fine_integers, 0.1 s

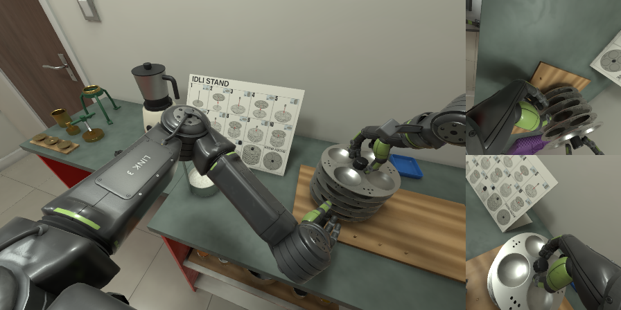R 549 -166 184, 0 0 -100, 91 42 0, 40, tips 15 19 124, 24 74 125, 7 74 125, -10 40 66, -22 39 59. L 423 -99 115, 91 -42 -4, 4 -1 100, 13, tips 15 -33 124, 21 -61 125, 4 -61 125, -13 -61 121, -28 -63 110. Base. Camera 101 26 541, 68 25 -68, 34 -94 0
54880,-16553,18365,-16936,-26427,-50,4030,1506,1913,12400,2371,7448,12531,659,7439,12489,-989,4016,6599,-2157,3912,5934,42258,-9935,11471,14165,9057,8691,1316,1497,-3285,12428,2110,-6097,12529,363,-6104,12537,-1277,-6132,12140,-2797,-6308,10956,0,0,0

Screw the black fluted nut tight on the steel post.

54997,-16671,18334,-12208,-28896,-51,3977,1522,1914,12401,2367,7443,12533,656,7427,12489,-993,4023,6560,-2139,3870,5896,42272,-9929,11466,14165,9060,8692,1303,1494,-3296,12427,2107,-6109,12526,361,-6097,12539,-1281,-6138,12137,-2789,-6316,10954,12,6,0
